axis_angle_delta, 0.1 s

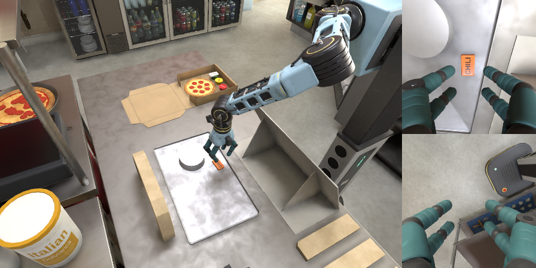R 382 -215 162, 0 0 -100, -87 50 0, 46, tips 19 -31 131, 19 31 131, -19 31 131, -19 -31 131. L 45 620 80, 0 0 -100, 7 -100 0, 39, tips 18 28 131, 19 -28 131, -19 -27 131, -19 28 131. Base. Camera -440 944 811, 61 -31 -73, -45 -89 0

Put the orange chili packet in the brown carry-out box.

right gripper: 4.6; thumb: 0.0 0.0 0.0; index: 0.0 0.0 0.0; middle: 0.0 0.0 0.0; ring: 0.0 0.1 0.0
left position: 0.0 0.1 -0.8; gripper: 3.9; thumb: 0.0 -0.1 0.0; index: 0.0 0.0 0.0; middle: 0.0 0.0 0.0; ring: 0.0 0.0 0.0
base: 0.0 0.0 0.0
